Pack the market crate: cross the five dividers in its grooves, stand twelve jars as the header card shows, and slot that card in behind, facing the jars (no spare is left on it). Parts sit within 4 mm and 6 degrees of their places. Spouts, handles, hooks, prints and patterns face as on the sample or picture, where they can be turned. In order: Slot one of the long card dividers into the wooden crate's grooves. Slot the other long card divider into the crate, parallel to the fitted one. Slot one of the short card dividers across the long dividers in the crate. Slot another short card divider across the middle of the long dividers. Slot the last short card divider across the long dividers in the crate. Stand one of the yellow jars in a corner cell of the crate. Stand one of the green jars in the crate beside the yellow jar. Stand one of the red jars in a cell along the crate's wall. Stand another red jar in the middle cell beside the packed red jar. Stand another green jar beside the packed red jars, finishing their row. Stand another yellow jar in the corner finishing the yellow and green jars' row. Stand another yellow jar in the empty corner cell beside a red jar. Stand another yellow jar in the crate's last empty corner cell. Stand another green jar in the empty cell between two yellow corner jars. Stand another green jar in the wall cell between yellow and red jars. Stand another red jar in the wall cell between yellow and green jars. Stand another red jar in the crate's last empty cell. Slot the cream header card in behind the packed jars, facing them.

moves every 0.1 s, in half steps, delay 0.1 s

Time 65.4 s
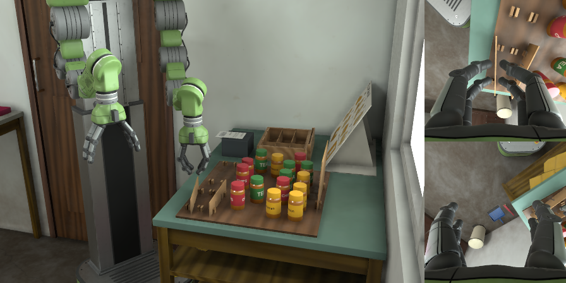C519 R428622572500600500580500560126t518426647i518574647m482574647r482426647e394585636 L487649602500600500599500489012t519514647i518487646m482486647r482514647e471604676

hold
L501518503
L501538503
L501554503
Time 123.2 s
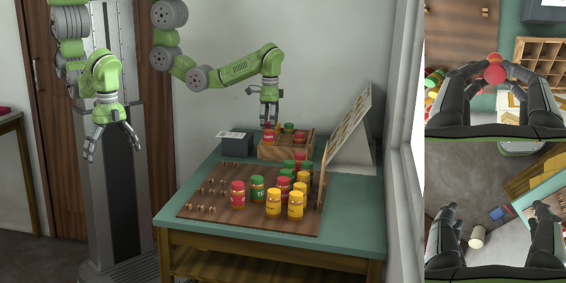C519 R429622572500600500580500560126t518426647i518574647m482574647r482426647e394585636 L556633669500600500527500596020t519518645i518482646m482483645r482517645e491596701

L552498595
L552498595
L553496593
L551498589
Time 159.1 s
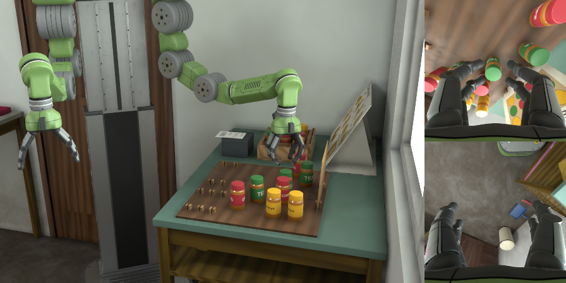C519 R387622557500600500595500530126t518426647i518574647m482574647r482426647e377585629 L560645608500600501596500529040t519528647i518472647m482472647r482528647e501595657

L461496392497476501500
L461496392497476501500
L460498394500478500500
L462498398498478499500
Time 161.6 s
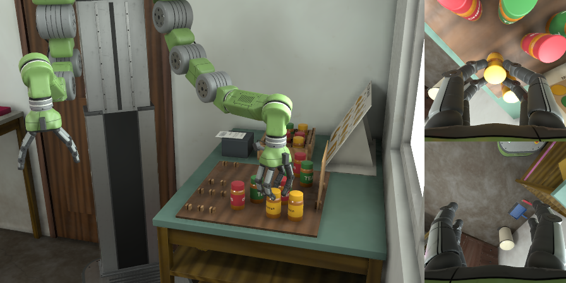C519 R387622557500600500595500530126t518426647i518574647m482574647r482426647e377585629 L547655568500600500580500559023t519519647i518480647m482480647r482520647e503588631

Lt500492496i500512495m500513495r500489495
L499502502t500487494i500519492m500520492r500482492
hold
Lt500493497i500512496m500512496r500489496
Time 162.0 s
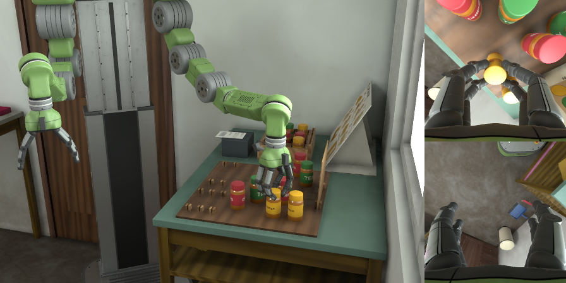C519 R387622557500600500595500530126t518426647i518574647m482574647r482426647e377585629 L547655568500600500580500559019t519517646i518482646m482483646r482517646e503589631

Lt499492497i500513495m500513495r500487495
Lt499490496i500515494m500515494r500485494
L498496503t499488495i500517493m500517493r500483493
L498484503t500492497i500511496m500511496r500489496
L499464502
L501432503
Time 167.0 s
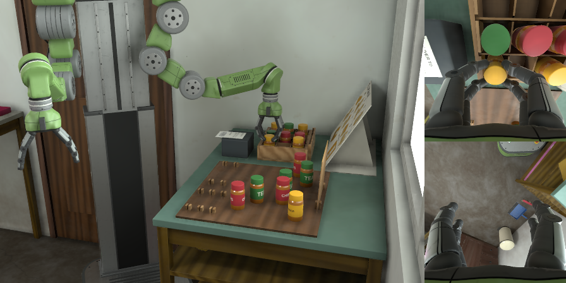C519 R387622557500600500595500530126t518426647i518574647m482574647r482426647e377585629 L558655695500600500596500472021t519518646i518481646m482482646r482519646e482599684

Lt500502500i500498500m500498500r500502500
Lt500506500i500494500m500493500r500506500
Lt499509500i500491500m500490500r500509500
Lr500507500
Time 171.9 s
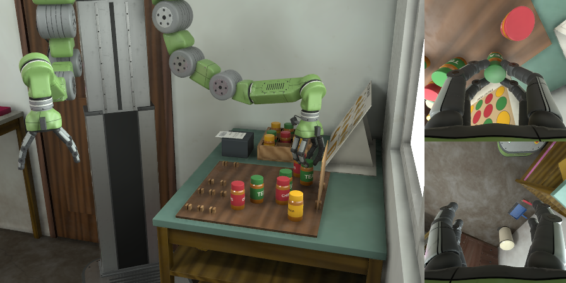C519 R387622557500600500595500530126t518426647i518574647m482574647r482426647e377585629 L583651622500600500588500548017t519516646i518483646m482483646r482517646e514593658

L494400527500510500500
L491414549502518501500
L486440579502526501500
L484460603500530500500
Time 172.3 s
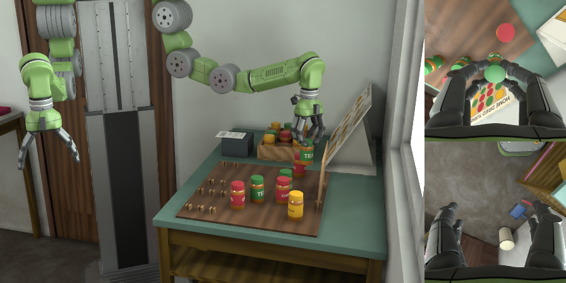C519 R387622557500600500595500530126t518426647i518574647m482574647r482426647e377585629 L581631629501600500591499541017t519516646i518483646m482483646r482517646e512586662

L483482616499532502500
L483492619502532501500
L482498620502534501500
L483498619502534501500
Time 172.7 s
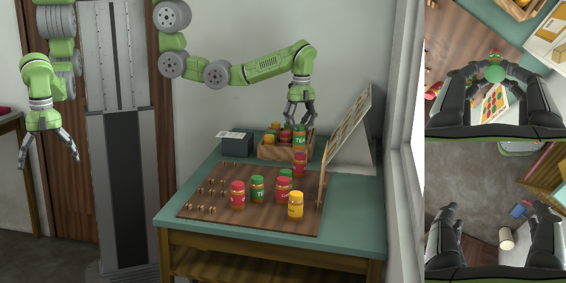C519 R387622557500600500595500530126t518426647i518574647m482574647r482426647e377585629 L579628649501600499598499522017t519516646i518483646m482483646r482517646e507586671

L482500620502534501500
L482502618502532501500
L481508615502532501500
L484514607502532501500
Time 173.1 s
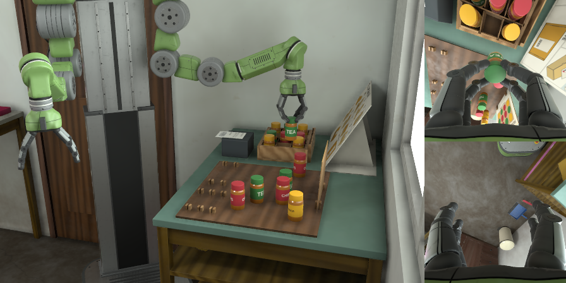C519 R387622557500600500595500530126t518426647i518574647m482574647r482426647e377585629 L575628673500600499600500498017t519516646i518483646m482483646r482517646e500585680

L487514580503532499500
L492512552501530498500
L495506526500520500500
hold
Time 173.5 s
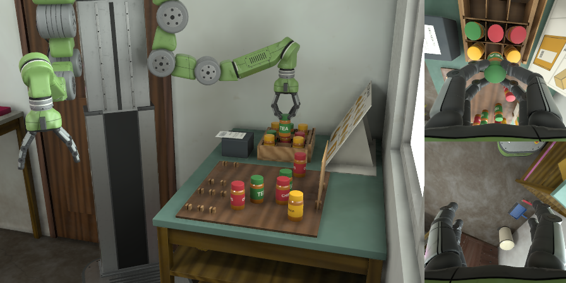C519 R387622557500600500595500530126t518426647i518574647m482574647r482426647e377585629 L573631690500600500597500476017t519516646i518483646m482483646r482517646e497585685

hold
hold
L497498501
hold
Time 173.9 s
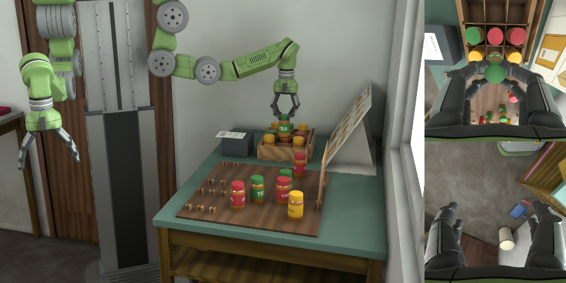C519 R387622557500600500595500530126t518426647i518574647m482574647r482426647e377585629 L572632691500600500596500472017t519516646i518483646m482483646r482517646e497585685

hold
L497498501
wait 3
L496510502
L496528502e493510500
L496558502e491520499
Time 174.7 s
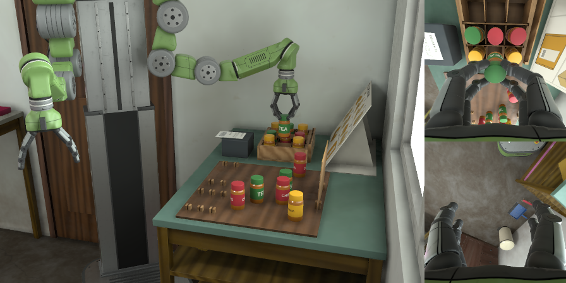C519 R387622557500600500595500530126t518426647i518574647m482574647r482426647e377585629 L572633691500600500596500473017t519516646i518483646m482483646r482517646e497586685

L497578501
L497578501
L499562502501500498500
L498542503
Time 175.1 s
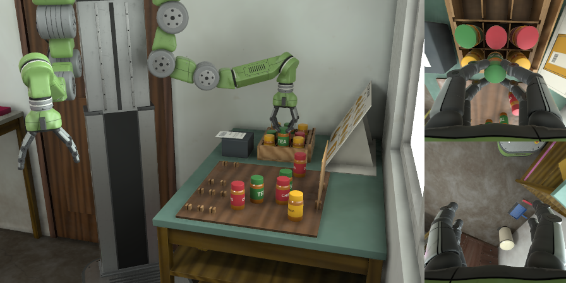C519 R387622557500600500595500530126t518426647i518574647m482574647r482426647e377585629 L572647691499600500596501472017t519516646i518483646m482483646r482517646e496591685

L496526502
L496512502
L497508501t499489496i500516494m500515494r500487495
Lt500496499i500506499m500505499r500495499
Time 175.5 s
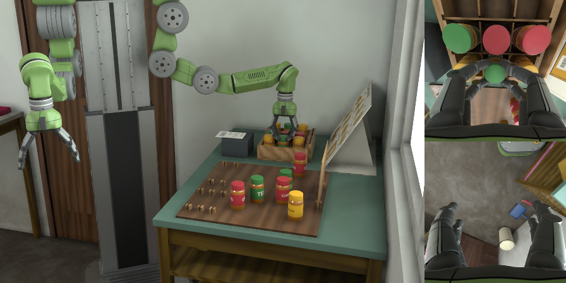C519 R387622557500600500595500530126t518426647i518574647m482574647r482426647e377585629 L572654691500600500596500472017t519516646i518483646m482483646r482517646e495594685

L499498502t500501500i500499500m500499500r500501500
Lt500501500i500499500m500499500r500501500
Lt500502499i500499499m500499499r500501499
Lt500502500i500498500m500498500r500502500
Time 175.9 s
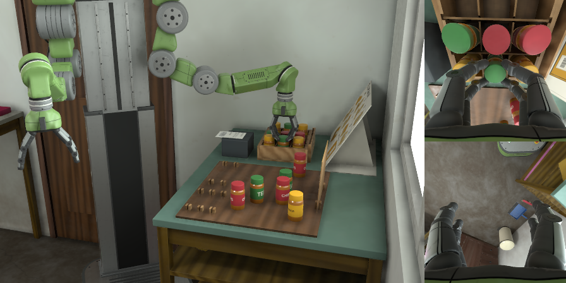C519 R387622557500600500595500530126t518426647i518574647m482574647r482426647e377585629 L572654691500600500596500472021t519518647i518481647m482481647r482519647e495594685

Lt500506500i500495500m500494500r500506500
Lt499509500i500492500m500491500r500509500
Lm500493500r500508500
Lt499503500i500497500m500497500r500503500
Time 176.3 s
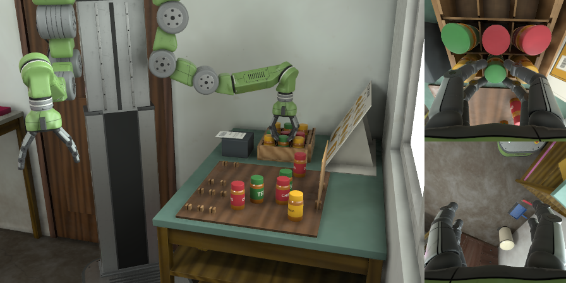C519 R387622557500600500595500530126t518426647i518574647m482574647r482426647e377585629 L572654691500600500596500472034t519525647i518475647m482475646r482525646e495594685

L497496501
L497484501t500499500m500501500r500499500
L497468501r500499500
L497458493
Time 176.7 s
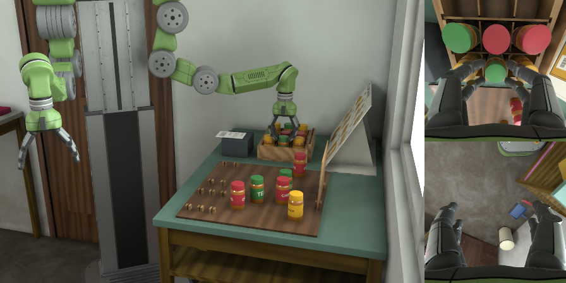C519 R387622557500600500595500530126t518426647i518574647m482574647r482426647e377585629 L572653691500600500596500473037t518527647i518474647m482473646r482527646e495594685

L494458479t500502500i500498500m500499500r500501500
L490470450
L487484422t500501500
L483494400m500499500
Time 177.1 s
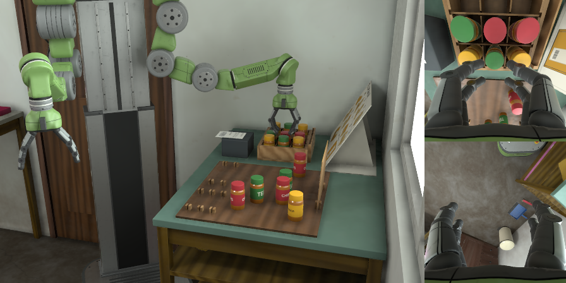C519 R387622557500600500595500530126t518426647i518574647m482574647r482426647e377585629 L571645686500600500596500473039t518528647i518472647m482473646r482527646e495591683

L484496391
L482500387
L483500388
L482498390
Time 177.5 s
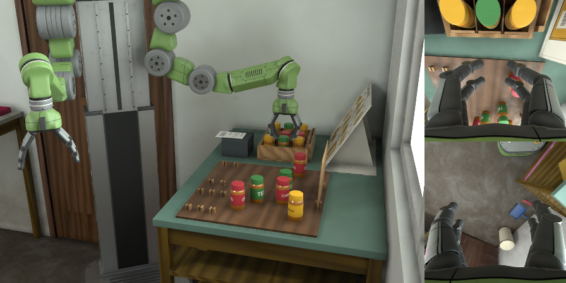C519 R387622557500600500595500530126t518426647i518574647m482574647r482426647e377585629 L569645664500600501596500472040t518528647i518472647m482472646r482528646e493592678

L482498390
L483498388
L483498388
L483498388
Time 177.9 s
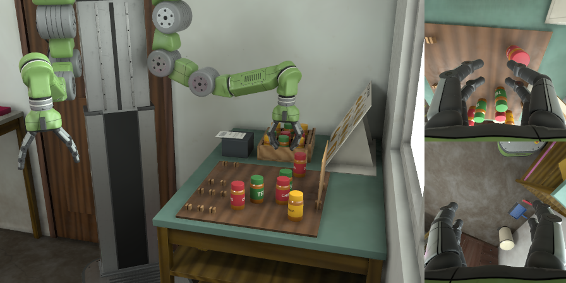C519 R387622557500600500595500530126t518426647i518574647m482574647r482426647e377585629 L566645640500600501596500472040t518528647i518472647m482472646r482528646e496593670

L482500390
L483498392
L484498401
L488498425
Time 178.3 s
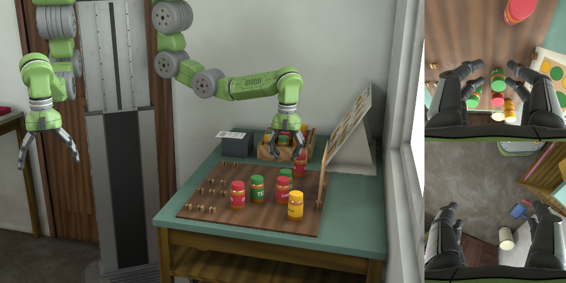C519 R387622557500600500595500530126t518426647i518574647m482574647r482426647e377585629 L563645617500600501596500473040t518528647i518472647m482472646r482528646e500592660

L491498453
L494498479
hold
hold
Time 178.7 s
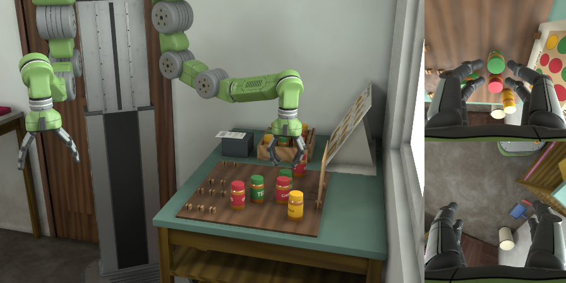C519 R387622557500600500595500530126t518426647i518574647m482574647r482426647e377585629 L561645605500600501596500473040t518528647i518472647m482472646r482528646e502590654

hold
L499498502
hold
L500506500
L500518500
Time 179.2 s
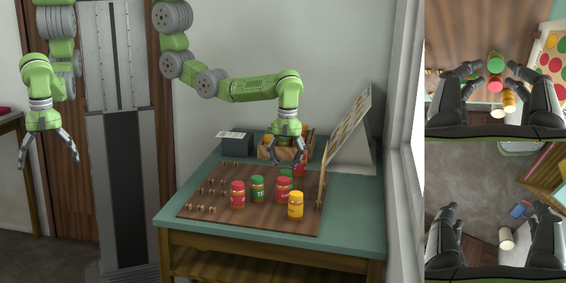C519 R387622557500600500595500530126t518426647i518574647m482574647r482426647e377585629 L561645605500600500596500473040t518528647i518472647m482472646r482528646e502590654

L499532502
L499540502
L499538502t500495500i500506500m500505500r500495500
L499526502t500489500i500512500m500511500r500489500
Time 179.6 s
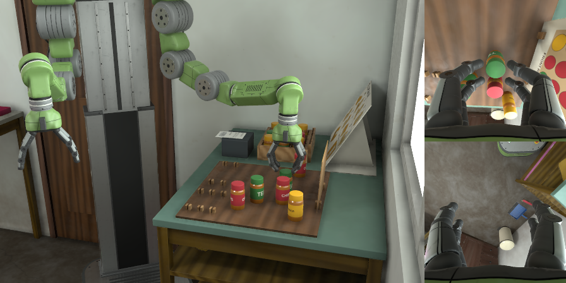C519 R387622557500600500595500530126t518426647i518574647m482574647r482426647e377585629 L561651605500600500596500472040t518528647i518472647m482472646r482528646e502593654

L499514502t500488500i500512500m500512500r500489500
L499506502t500499500i500503500m500502500r500498500
Lt500496498i500507497m500506498r500494498
Lt500492496i500514494m500512495r500488495
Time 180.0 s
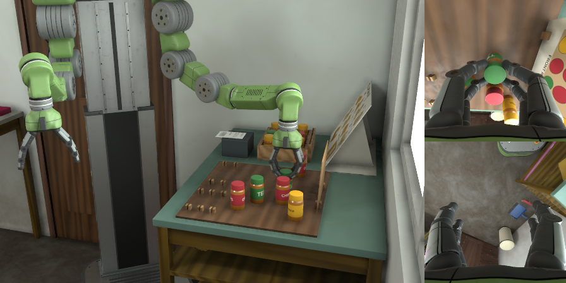C519 R387622557500600500595500530126t518426647i518574647m482574647r482426647e377585629 L562655605500600500596500472024t518520647i518480647m482480647r482519647e502594654

Lt500487495i500519492m500517493r500482493
Lt500492497i500511496m500509496r500490496
Lm500509497
Lr500491497
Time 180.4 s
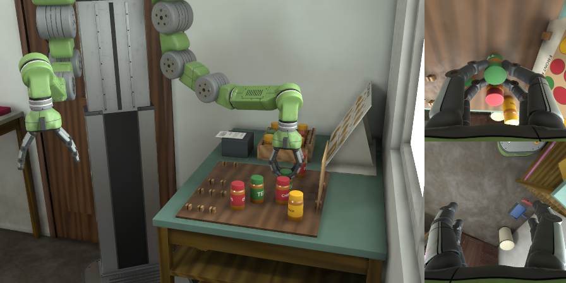C519 R387622557500600500595500530126t518426647i518574647m482574647r482426647e377585629 L561655605500600500596500472020t519518646i518482646m482483645r482517645e502594654

hold
L498490503
L499476502
L499452502
L499428504
L504418522i500512496m500510496r500490496
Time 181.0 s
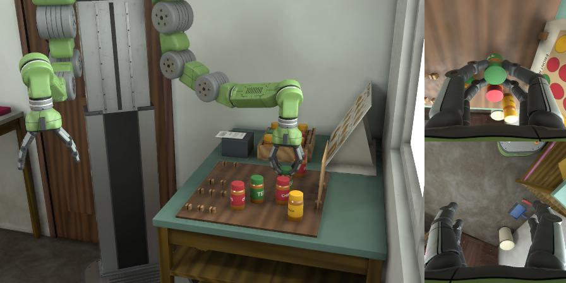C519 R387622557500600500595500530126t518426647i518574647m482574647r482426647e377585629 L562651605500600500596500472020t519518646i518482646m482483645r482517645e502593654

L511420545t500491497i500514495m500512496r500488496
L520434571t500490496i500516494m500514495r500486494
L527450590t500489496i500517494m500515495r500485494
Re501502498 L531464602e501476542
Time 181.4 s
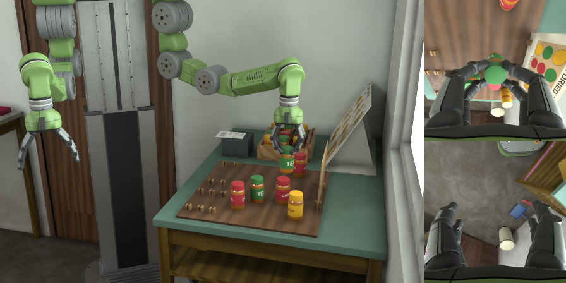C519 R387622557500600500595500530126t518426647i518574647m482574647r482426647e377585629 L564636613501600500596499472020t519518646i518482646m482483645r482517645e502588658

L532476608
L532484608
L531490609
L533490609
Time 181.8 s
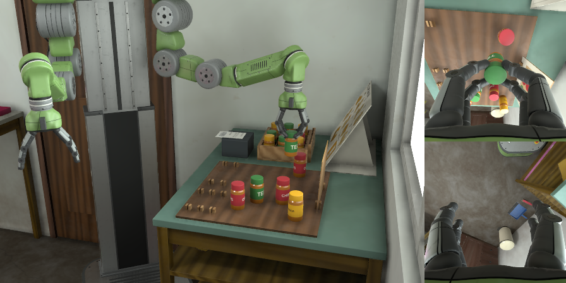C519 R387622557500600500595500530126t518426647i518574647m482574647r482426647e377585629 L570630634500600500596500473019t519518646i518482646m482484645r482517645e502584667

L532494608
L531496609
L531498609
L532496608
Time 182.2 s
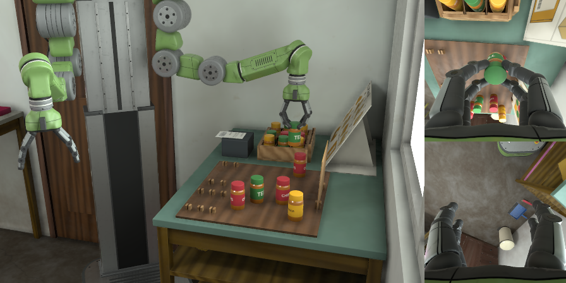C519 R387622557500600500595500530126t518426647i518574647m482574647r482426647e377585629 L577629657500600500596500472019t519518646i518482646m482484645r482517645e503583674

L532498608
L532496608
L532498608
L532498608
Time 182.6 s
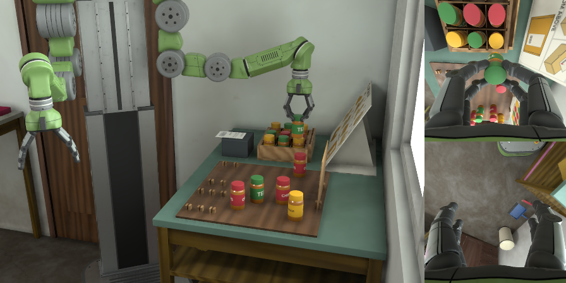C519 R387622557500600500595500530126t518426647i518574647m482574647r482426647e377585629 L584629679500600500596500472019t519518646i518482646m482484645r482517645e508581681

L531498609
L530502606
L529508601
L524512583
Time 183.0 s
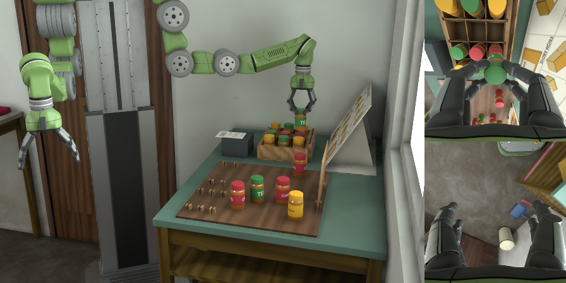C519 R387622557500600500595500530126t518426647i518574647m482574647r482426647e377585629 L591630704499600500596500472019t519518646i518482646m482484645r482517645e517578692

L514514558
L506510531
hold
hold
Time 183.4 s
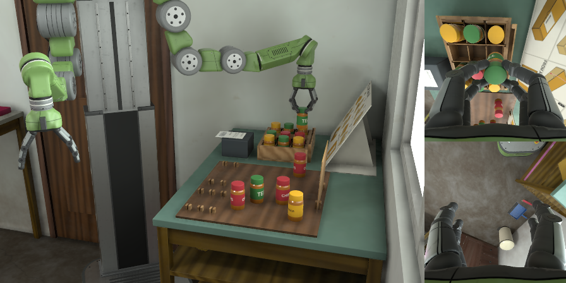C519 R387622557500600500595500530126t518426647i518574647m482574647r482426647e377585629 L594633715499600500596501472019t519518646i518482646m482484645r482517645e520577696

L497496501
hold
L498506503
L496520502
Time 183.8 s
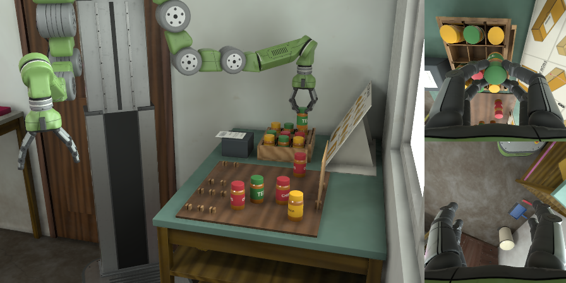C519 R387622557500600500595500530126t518426647i518574647m482574647r482426647e377585629 L594633715500600500596500472019t519518646i518482646m482484645r482517645e520578696

L496542502
L497568501
L497578501
L497570501i501516493m501514494r501485494
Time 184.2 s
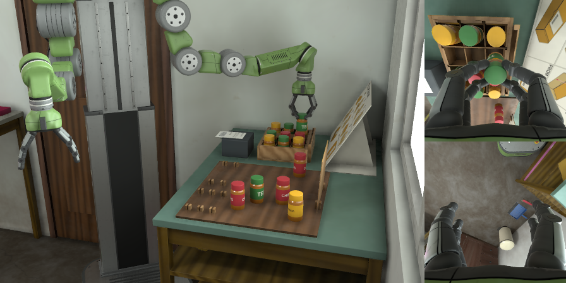C519 R387622557500600500595500530126t518426647i518574647m482574647r482426647e377585629 L594642715500600500596500473019t519518646i518482646m482484645r482517645e519581696

L497552501
L497534501
L497520501t499489496i501516494m501514495r501485495
L497510501i501516494m501514495r501485495
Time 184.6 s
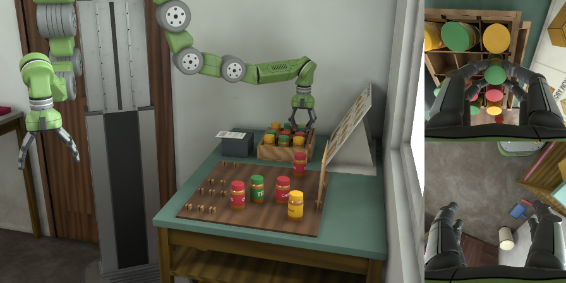C519 R387622557500600500595500530126t518426647i518574647m482574647r482426647e377585629 L594654715500600500596500473019t519518646i518483646m482484645r482517645e519586696

Lt500494498i501508497m501507497r501492497
Lt501500500i500501500m500501500r500500499
Lt500501500i500499500m500499500r500501500
Lt500502500i500499500m500499500r500501500
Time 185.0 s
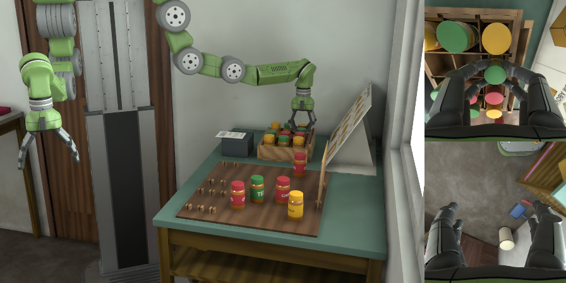C519 R387622557500600500595500530126t518426647i518574647m482574647r482426647e377585629 L594655715500600500596500472021t519519646i518481646m482483646r482518645e519587696

Lt500502500i500498500m500498500r500501500
Lt500503500i500498500m500497500r500502500
Lt499508500i500492500m500491500r500508500
Li500491500m500490500r500509500
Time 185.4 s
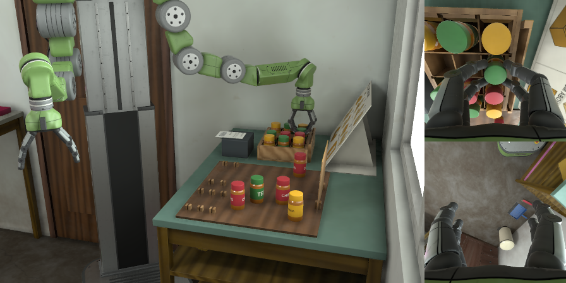C519 R387622557500600500595500530126t518426647i518574647m482574647r482426647e377585629 L594655715500600500596500472029t519523646i518478646m482479646r482522646e519587696

Lt499504501i500494501m500493501r500506501
Lm500497501
L497488501
L497474501
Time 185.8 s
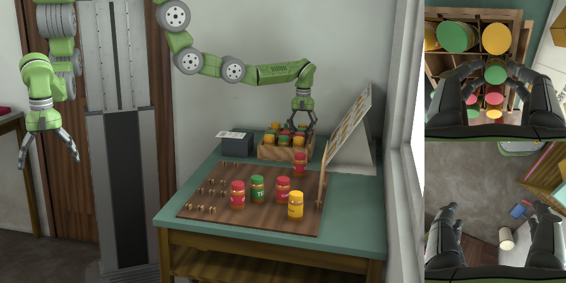C519 R387622557500600500595500530126t518426647i518574647m482574647r482426647e377585629 L594655715500600500596500473039t518527647i518472647m482472647r482528646e519587696

L497458498
L496450492t500501500
L491458470
L485474440
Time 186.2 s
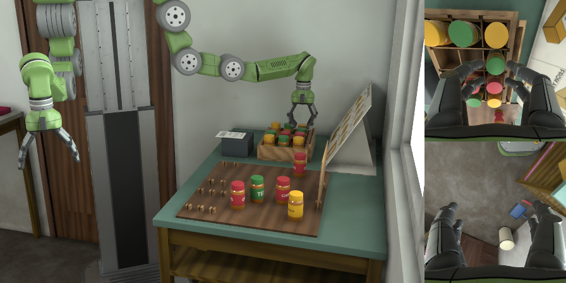C519 R387622557500600500595500530126t518426647i518574647m482574647r482426647e377585629 L594647713500600500596500473040t518528647i518472647m482472647r482528647e519585695

L478488413
L478494396
L475498390
L473500389
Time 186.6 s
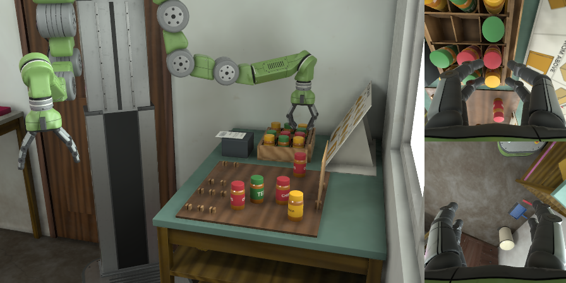C519 R387622557500600500595500530126t518426647i518574647m482574647r482426647e377585629 L590645694500600501596500472040t518528647i518472647m482472647r482528647e514586688

L475498390
L475500390
L475498390
L474498391
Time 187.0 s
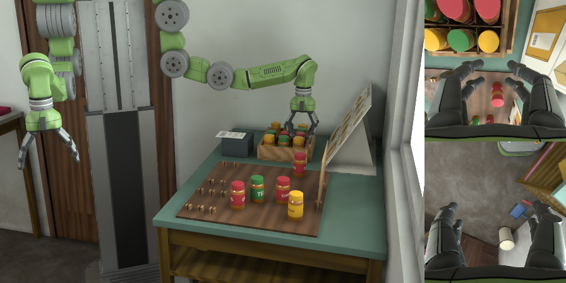C519 R387622557500600500595500530126t518426647i518574647m482574647r482426647e377585629 L585645668500600501596500473040t518528647i518472647m482472647r482528647e509589677

L474498391
L476500395
L480498415
L486498442
